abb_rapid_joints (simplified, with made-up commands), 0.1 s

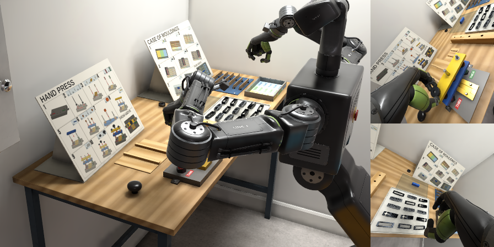R joints 109 98 -77 129 80 -92 48, 344 -422 234, 0 0 -100, 94 -34 0, 15, tips 17 26 106, 17 68 108, 7 44 74, -10 40 66, -21 39 60. L joints 97 57 -86 132 73 -70 49, 406 138 159, 0 1 -100, -87 49 0, 21, tips 15 -27 124, 24 -64 125, 6 -61 125, -10 -43 56, -22 -42 51. Torso joints 341. Base. Camera -162 1338 828, 38 -82 -43, -90 -43 2
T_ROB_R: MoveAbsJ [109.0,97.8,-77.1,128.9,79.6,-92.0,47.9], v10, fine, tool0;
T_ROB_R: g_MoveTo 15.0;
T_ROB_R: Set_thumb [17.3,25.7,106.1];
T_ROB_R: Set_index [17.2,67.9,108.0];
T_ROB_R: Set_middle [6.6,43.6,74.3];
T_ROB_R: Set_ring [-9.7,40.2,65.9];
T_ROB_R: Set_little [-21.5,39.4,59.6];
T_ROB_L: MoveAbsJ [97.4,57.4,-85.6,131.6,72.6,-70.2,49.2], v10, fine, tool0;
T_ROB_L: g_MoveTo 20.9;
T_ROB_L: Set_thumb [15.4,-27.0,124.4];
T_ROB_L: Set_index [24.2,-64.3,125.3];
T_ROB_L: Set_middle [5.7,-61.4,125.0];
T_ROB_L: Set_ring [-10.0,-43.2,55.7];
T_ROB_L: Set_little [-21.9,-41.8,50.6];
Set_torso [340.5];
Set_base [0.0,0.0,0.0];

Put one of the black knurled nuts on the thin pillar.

T_ROB_R: MoveAbsJ [109.0,97.8,-77.1,128.8,79.6,-92.1,47.9], v10, fine, tool0;
T_ROB_R: g_MoveTo 14.7;
T_ROB_R: Set_thumb [16.9,25.8,106.6];
T_ROB_R: Set_index [17.3,67.7,108.0];
T_ROB_R: Set_middle [6.7,43.6,74.0];
T_ROB_R: Set_ring [-9.7,40.2,66.0];
T_ROB_R: Set_little [-21.3,39.2,59.7];
T_ROB_L: MoveAbsJ [94.6,60.4,-83.7,125.7,87.7,-61.2,17.0], v300, fine, tool0;
T_ROB_L: g_MoveTo 5.9;
T_ROB_L: Set_thumb [18.1,-49.4,117.4];
T_ROB_L: Set_index [22.1,-53.2,121.4];
T_ROB_L: Set_middle [5.7,-51.6,120.5];
T_ROB_L: Set_ring [-10.2,-43.4,55.5];
T_ROB_L: Set_little [-21.2,-41.0,51.3];
Set_base [-0.1,-0.3,0.0];
